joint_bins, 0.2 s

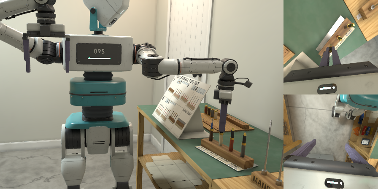R joints 126 49 -90 113 -57 105 -112, 349 -201 351, 0 0 -100, 0 100 0, 128. L joints 85 -11 87 93 -85 -92 161, 417 496 118, 0 0 -100, 89 -45 0, 11. Torso joints 389. Base. Camera 1437 -66 486, -96 20 -21, 20 98 3

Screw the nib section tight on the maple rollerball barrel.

128 127 128 127 128 128 128 255 125 129 127 127 132 128 78 1 128 128 128 128
